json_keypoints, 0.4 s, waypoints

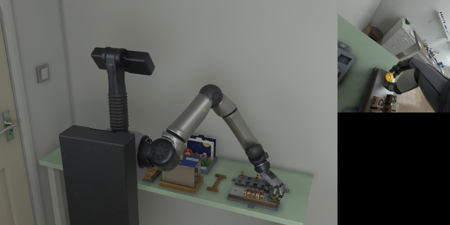R 299 -537 42, 0 0 -100, -45 -89 0, 23, tips 13 21 104, 19 60 105, 4 54 104, -8 36 47. Base. Camera -1073 -601 917, 87 32 -36, 34 -94 -1
{"arm": {"points": [298.6, -537.2, 161.5, 308.1, -518.1, 41.5, 289.1, -556.2, 41.5], "thumb": [12.6, 21.4, 104.3], "index": [18.8, 59.6, 105.4], "middle": [4.3, 53.5, 103.9], "ring": [-8.2, 36.5, 47.0]}, "base": [0.0, 0.0, 0.000]}

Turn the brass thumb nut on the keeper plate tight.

{"arm": {"points": [298.6, -537.9, 165.9, 293.4, -508.6, 45.9, 304.8, -567.2, 45.9], "thumb": [13.0, 13.7, 104.4], "index": [19.0, 65.5, 105.6], "middle": [5.5, 65.5, 104.6], "ring": [-8.2, 34.3, 53.4]}, "base": [-0.1, 0.0, 0.000]}
